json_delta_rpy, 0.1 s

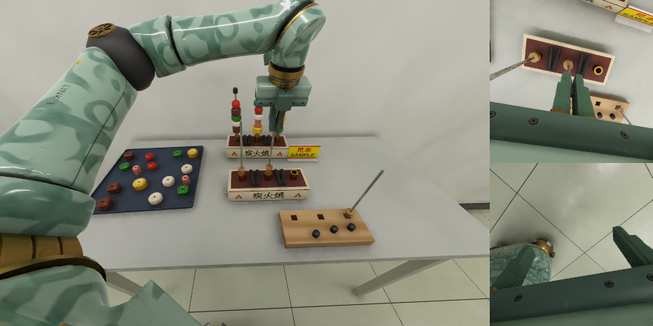R 368 -434 597, 0 0 -100, 0 -100 0, 110. L 560 167 1060, 16 11 -98, 53 -85 -1, 5. Base. Head 30 42. Camera 183 41 1277, 64 37 -67, 50 -87 0

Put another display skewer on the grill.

{"left": {"position": {"x": 0.2, "y": 0.1, "z": -1.2}, "grip": 0.00}}
